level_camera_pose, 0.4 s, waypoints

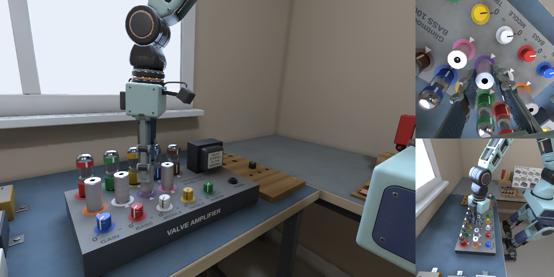R -124 184 434, -3 100 -1, 3 -1 -100, 27. Base. Camera 297, 1 24 97, 100 -5 0
R469546358497600499503499400027 B500500500

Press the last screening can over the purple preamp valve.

R468547359497600499505499400014
